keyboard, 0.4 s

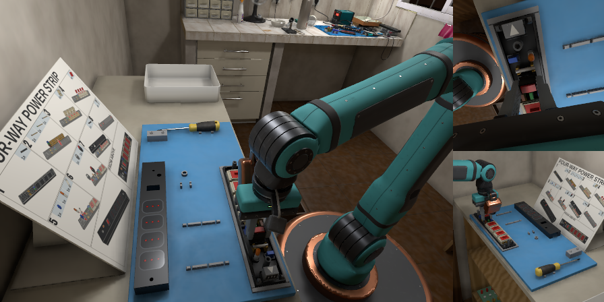R 107 465 341, -1 100 0, -98 -1 -20, 27. Camera 514, 5 61 79, 100 -9 0

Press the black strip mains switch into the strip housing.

> f3 x13
